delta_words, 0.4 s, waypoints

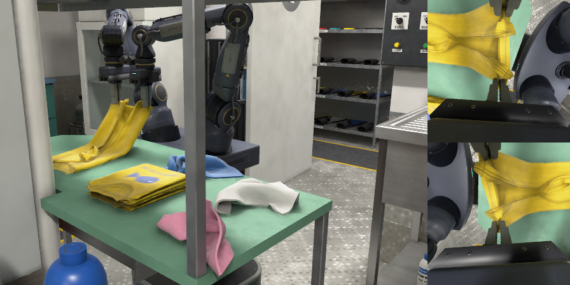R -344 252 1539, 0 100 0, -51 0 -86, 6. L -227 253 1473, 0 100 0, 52 0 85, 4. Base. Camera 1267, 0 26 97, 100 0 0

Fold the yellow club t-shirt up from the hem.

R right 15 down 4 away 25 tipaway 0 close 1 L right 15 down 3 away 25 tipaway 0 open 2
